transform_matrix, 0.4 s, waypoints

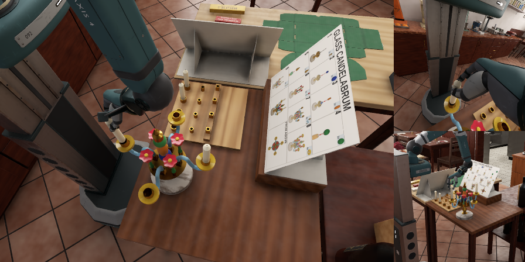R 309 -107 294, -35 -31 -88, -67 74 1, 6, tips 15 34 124, 16 63 125, 7 45 63. Base. Camera 624 -380 799, -15 50 -86, 98 21 -5
matrix: -0.650 -0.673 -0.353 0.309 -0.598 0.740 -0.308 -0.107 0.468 0.011 -0.883 0.294; gripper: 0.006; thumb: 0.015 0.034 0.124; index: 0.016 0.063 0.125; middle: 0.007 0.045 0.063
base: 0.000 0.000 0.000

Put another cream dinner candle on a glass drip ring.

matrix: -0.647 -0.679 -0.346 0.311 -0.607 0.734 -0.305 -0.107 0.461 0.013 -0.887 0.277; gripper: 0.000; thumb: 0.016 0.043 0.121; index: 0.017 0.054 0.123
